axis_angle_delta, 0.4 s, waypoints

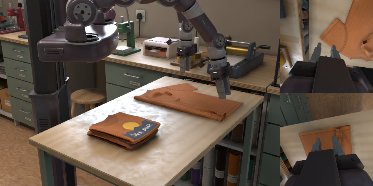R 604 -57 82, 24 -7 -97, -52 -85 -6, 39. L 455 277 87, 0 1 -100, -53 -85 0, 34. Base. Camera 366 -1392 578, -8 93 -35, 100 8 -1

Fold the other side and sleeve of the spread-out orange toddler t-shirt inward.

right position: 0.0 0.0 0.0
left position: -1.4 -2.0 0.0; rotation: -0.54 0.82 0.18 0.2
base: 1.2 1.7 0.0
